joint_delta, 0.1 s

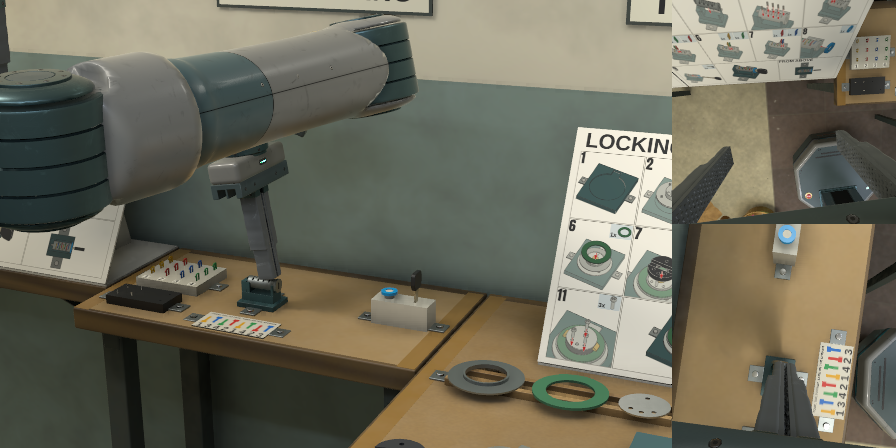R joints 91 21 -103 79 -91 86 -27, 688 -151 57, -1 -17 -98, -100 9 0, 2. L joints 115 44 -98 95 -72 97 -129, 613 272 306, 0 0 -100, 0 -100 0, 128. Torso joints 666. Camera -635 -754 590, 89 34 -31, 35 -94 -2

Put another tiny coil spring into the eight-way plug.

R497495499494500499499501 L500500500499500500499500
